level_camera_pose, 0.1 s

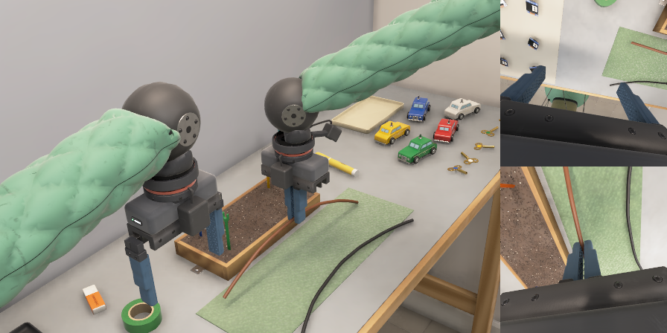R 41 591 858, 0 100 -1, 75 -1 -66, 4. L -119 482 591, 0 100 0, 64 0 77, 110. Camera 670, -3 50 87, 100 7 0
R510648465500600499575499434004 L470621398500600500564500577110

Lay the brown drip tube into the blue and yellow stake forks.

R505636469500600499575499434000
